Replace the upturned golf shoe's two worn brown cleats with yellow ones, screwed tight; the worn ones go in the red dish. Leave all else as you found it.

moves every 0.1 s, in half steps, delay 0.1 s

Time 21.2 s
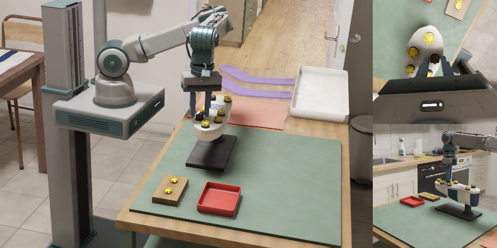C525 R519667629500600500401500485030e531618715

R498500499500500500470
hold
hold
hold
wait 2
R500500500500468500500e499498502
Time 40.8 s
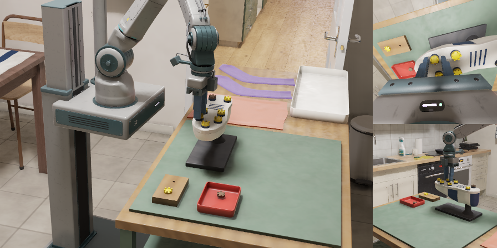C525 R519667629500600500529500596030e493575707

R500500500500380500500
R500500500500380500500
R500500500499380502500e477494485
R500498500499380502500
R500498500499380502500
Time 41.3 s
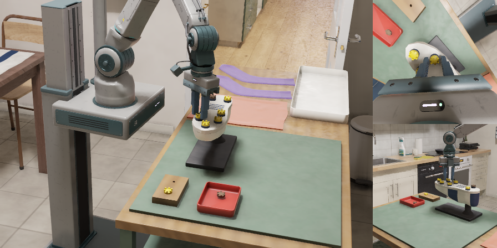C525 R519667629500600500431500573030e485573702

R499498498500380500500
R501500498500384500500
R500500500500402500500
R499500502500428500500e495498495
R500500500500460500500
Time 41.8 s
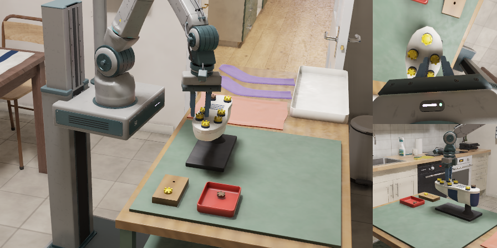C525 R519667629500600500401500486030e479571699

hold
hold
R500500500500502500470
hold
hold
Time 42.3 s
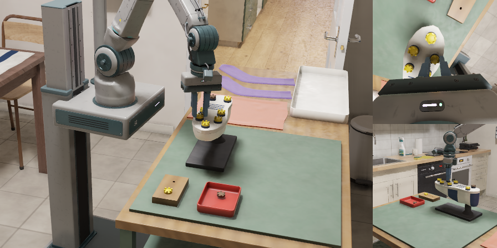C525 R519667629500600500403500475022e479571699

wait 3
R500500500500546500500
R500500500500592500500
R500500500500618500500
R500500500501620498500
R500500500501620498500e525508515
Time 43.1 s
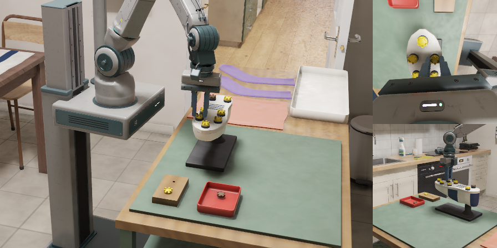C525 R519667629500600500403500525021e482572700

R500500500501620498500
R499500502500620500500
R499500502500622500500
R499500502500622500500e530512519
R499500502500620500500
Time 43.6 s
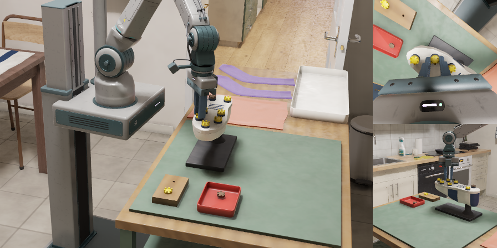C525 R519667629500600500484500599021e489574704

R499500502498620499500
R499500502498620499500e538516521
R499500502500622500500
R499500502500620500500
R499500502500620500500e542528520
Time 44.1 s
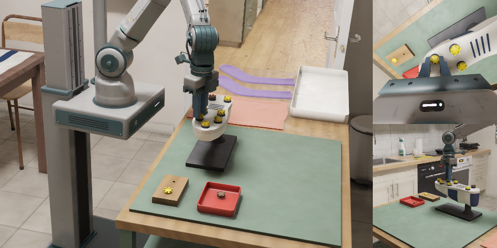C525 R519667629500600500578500563021e498578709

R499500502500620500500
R499500502500622500500
R499500502500620500500e545534516
R499500502500620500500
R499500502500620500500
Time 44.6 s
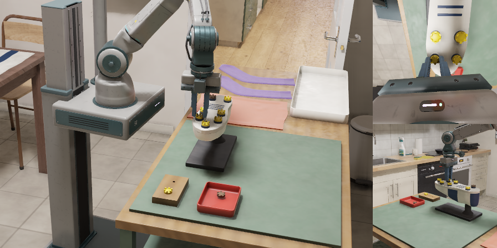C525 R519667629500600500594500465021e509587713

R499500502500622500500e544544514
R499500502498620499500
R499500502498620499500e543548510
R499500502500620500500
R499500502498622499500
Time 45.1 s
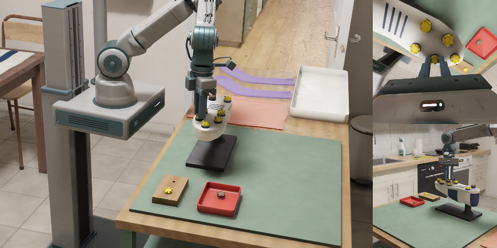C525 R519667629500600500516500401021e520598716

R499500502498622499500e534548503
R499500502500620500500
R499500502500620500500e531550500
R499500502498620499500
R499500502498618499500e525546499
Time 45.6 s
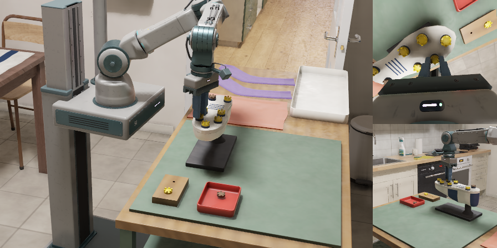C525 R519667629500600500430500429021e526607716

R499500502500604500500
R499500502500584500510
R499500502500550500509e509520496
R499500502
hold
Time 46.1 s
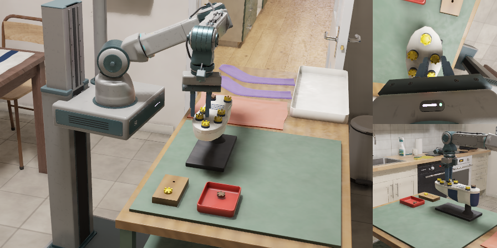C525 R519667629500600500400500501030e531616716

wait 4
R498500499
hold
hold
hold
R500500500500458500500
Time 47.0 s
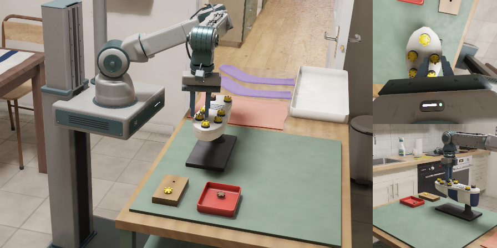C525 R519667629500600500400500501030e531616716

R500500500500416500500e485470502
R500498500502388501500
R498500499500382500500e479460502
R501498498500380500500
R500500500500380500500
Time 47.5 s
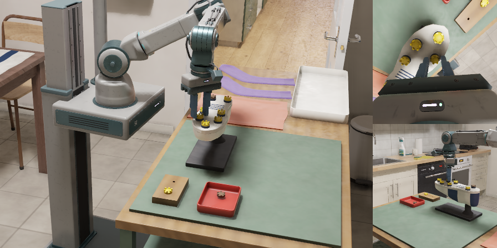C525 R519667629500600500421500438030e527609716

R500498500499380502500e469454500
R498500499499380502500
R500500500500380500500e468456497
R500500500500380500500
R498498499500380500500
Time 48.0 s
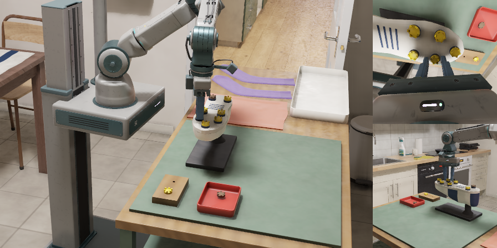C525 R519667629500600500514500401030e519597716

R500498500500378500500e459458489
R500498500502378501500
R500500500499380502500
R500500500499380502500
R500500500500380500500e459466485
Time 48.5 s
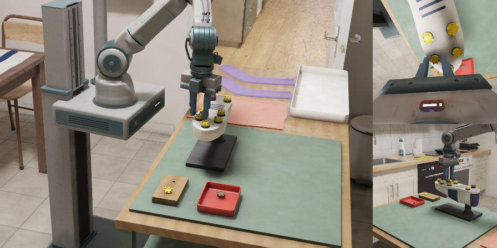C525 R519667629500600500593500462030e509586713

R501500498500380500500
R500500500500380500500
R499500502499380502500e459476483
R500498500499380502500
R502500501499380502500
